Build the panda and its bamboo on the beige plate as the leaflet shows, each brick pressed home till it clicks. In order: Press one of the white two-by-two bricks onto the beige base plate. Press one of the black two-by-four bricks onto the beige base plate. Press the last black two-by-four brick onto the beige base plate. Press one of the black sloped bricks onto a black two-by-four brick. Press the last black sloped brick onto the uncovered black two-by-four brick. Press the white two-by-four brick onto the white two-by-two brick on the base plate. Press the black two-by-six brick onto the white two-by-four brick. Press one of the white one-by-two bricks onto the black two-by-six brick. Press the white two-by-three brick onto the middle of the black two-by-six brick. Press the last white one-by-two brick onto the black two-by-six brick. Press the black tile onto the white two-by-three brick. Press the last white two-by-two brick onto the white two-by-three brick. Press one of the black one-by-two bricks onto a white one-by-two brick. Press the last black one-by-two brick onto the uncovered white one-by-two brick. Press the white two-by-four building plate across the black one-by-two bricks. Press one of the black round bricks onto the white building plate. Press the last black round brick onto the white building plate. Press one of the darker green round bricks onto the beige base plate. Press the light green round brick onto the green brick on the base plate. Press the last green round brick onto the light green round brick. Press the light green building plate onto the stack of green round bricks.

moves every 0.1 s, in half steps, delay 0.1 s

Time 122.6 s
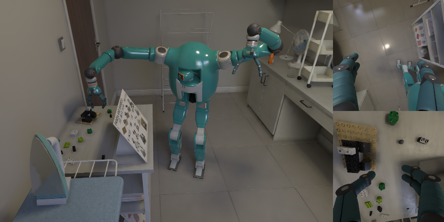C530 R379691598506600496600493495058t500462645i512537647m488538646e407618665 L614622565493597478404500529126t500575645i512426647m488426647e670598620

B506510496
B503505498
B504502499
B511502500
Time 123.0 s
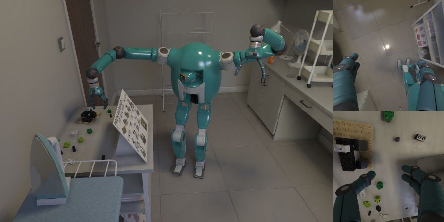C530 R381691596506600496600494494058t500462645i512537647m488538646e411618663 L615622561493597478405500530126t500575645i512426647m488426647e673598614

B521505500
B532508500
B541510500
B549512500
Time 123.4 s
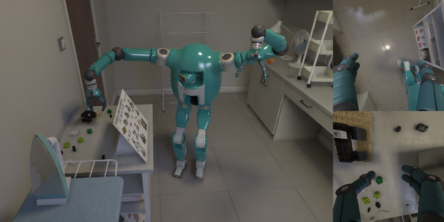C530 R380691586506600496600493494058t500462645i512537647m488538646e410618655 L615622551493597478405500530126t500575645i512426647m488426647e672597606

B555514500
B560515500
B564516500
B566516499
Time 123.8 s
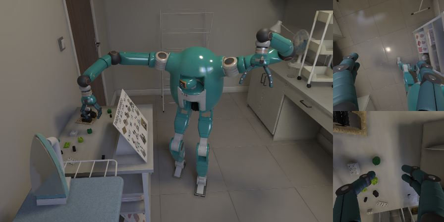C530 R378691557506600496600493494058t500462645i512537647m488538646e408618624 L613622522493597478405500530126t500575645i512426647m488426647e671598575

B566516499
B565516500
B563516500
B559515500
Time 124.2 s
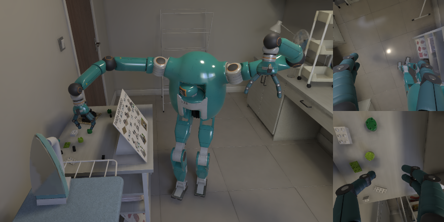C530 R376691528506600496600493494058t500462645i512537647m488538646e406618595 L611622493493597478405500530126t500575645i512426647m488426647e669598546

B554514500
B547512500
B539509500
B530507500
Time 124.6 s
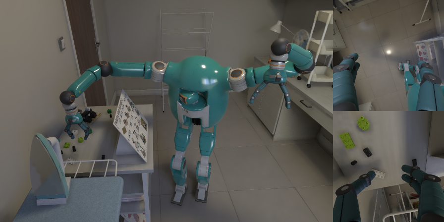C530 R375691508506600497600493494058t500462645i512537647m488538646e406618577 L610622472493597478405500530126t500575645i512426647m488426647e668598528

B521505500
B511503500
hold
hold
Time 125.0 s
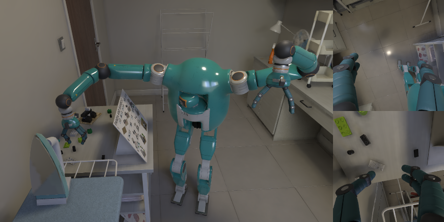C530 R375691500506600497600493494058t500462645i512537647m488538646e405618567 L609622464493597479405500530126t500575645i512426647m488426647e667598518

hold
hold
hold
hold
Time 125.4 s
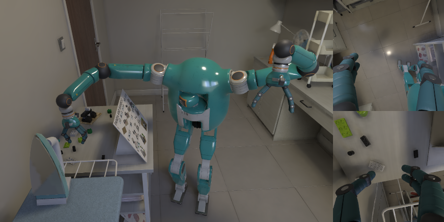C530 R375691501506600496600493494058t500462645i512537647m488538646e405618567 L609622465493597478405500530126t500575645i512426647m488426647e667598519

hold
hold
hold
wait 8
R487508520500510500500
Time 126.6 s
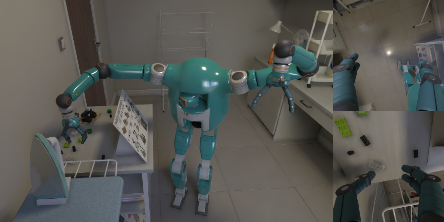C530 R375691501506600496600493494058t500462645i512537647m488538646e405618567 L609622465493597478405500530126t500575645i512426647m488426647e667598518

R474514545501524498500
R462520566503542499500
R457524575503554499500
R456526576503562499500
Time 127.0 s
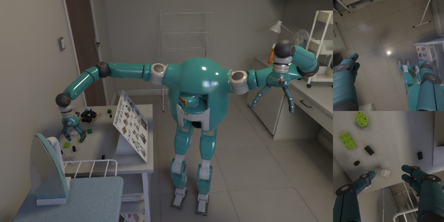C530 R369695511506600496596493472058t500462645i512537647m488538646e404617575 L609622465493597478405500530126t500575645i512426647m488426647e667598518

R459524571503564499500
R461522567504564500500
R462522566504564500500
R462522564504564500500
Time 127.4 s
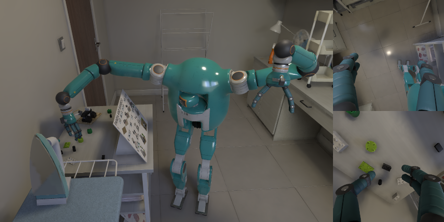C530 R360699527504600496572494431058t500462645i512537647m488538646e404616582 L609622465493597478405500530126t500575645i512426647m488426647e667598518

R462522566504566500500
R461522567504564500500
R459524571505564503500
R457524575505560503500
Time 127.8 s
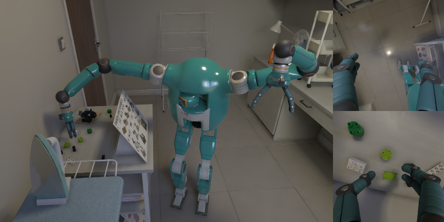C530 R353704539502600497537496407058t500462645i512537647m488538646e404616585 L609622465493597478405500530126t500575645i512426647m488426647e667598518

R458524573504554502500
R465520559504540502500
R474514541502524501500
R486508522502512501500
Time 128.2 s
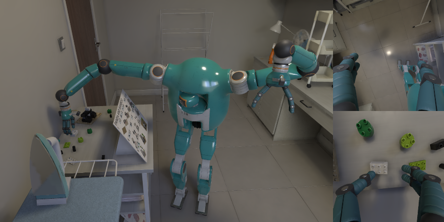C530 R344709555500600499496499400058t500462645i512537647m488538646e404619586 L609622465493597478405500530126t500575645i512426647m488426647e667598518

R494504511
hold
hold
hold
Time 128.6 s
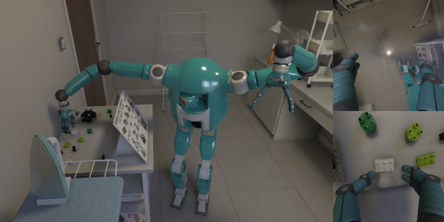C530 R342709558500600500493500400058t500462645i512537647m488538646e404620586 L609622465493597478405500530126t500575645i512426647m488426647e667598518

R507514508
R514528516499500497500
R512536515
R506536505500500500500
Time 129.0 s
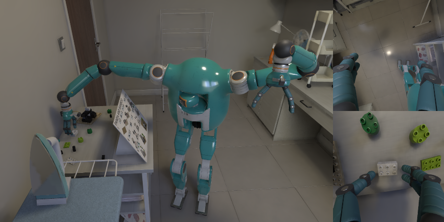C530 R344714560501600500493500400058t500462645i512537647m488538646e404620587 L609622465493597478405500530126t500575645i512426647m488426647e667598518

R502524501
hold
hold
hold
hold
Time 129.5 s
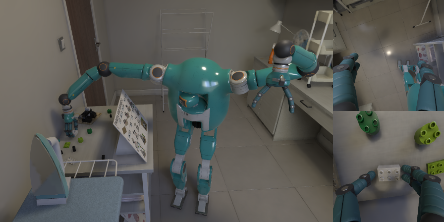C530 R345717560500600500493500400058t500462645i512537647m488538646e403622587 L609622465493597478405500530126t500575645i512426647m488426647e667598518

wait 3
Rt500508500i500492500m500492500
Rt500512500i500488500m500488500
Rt500512500i500488500m500488500
Rt500503500i500498500m500498500
Rt500511497i500492498m500493498
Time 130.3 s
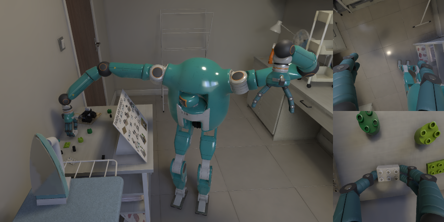C530 R345717560500600500493500400044t500469646i512530647m488530647e403622587 L609622465493597478405500530126t500575645i512426647m488426647e667598518

Rt500520493i500486495m500486496
Rt500524491i500482494m500483495
Rt500522492
R499486506500498500500t500524492i500480495m500480495
R501464516500492500500
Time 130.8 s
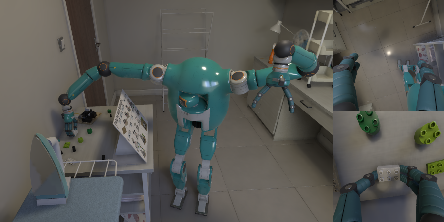C530 R345717560500600500493500400042t500471645i512529646m488530646e404621587 L609622465493597478405500530126t500575645i512426647m488426647e667598518

R503446533500476500500
R508440554500452500500
R510442568500436500500
R510448568498430499500
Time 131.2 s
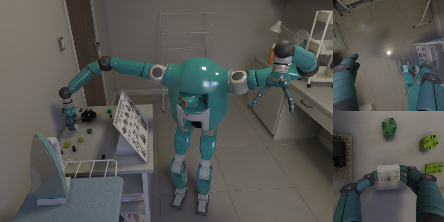C530 R346707567500600500512500401042t500471645i512529646m488530646e405613593 L609622465493597478405500530126t500575645i512426647m488426647e667598518

R510458564498430499500
R511464562498428499500e520464535
R511470566500428500500e520470535
R510474568500428500500e521474533
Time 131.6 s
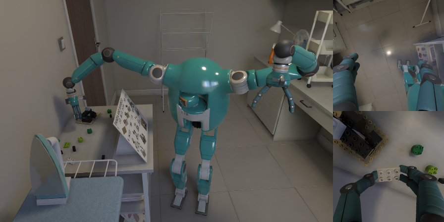C530 R348697581500600500560500420041t500471645i512529646m488530646e410603601 L609622465493597478405500530126t500575645i512426647m488426647e667597518

R511480575500430500500
R511486582498432499500
R511494575500444500500
R507502556500464500500
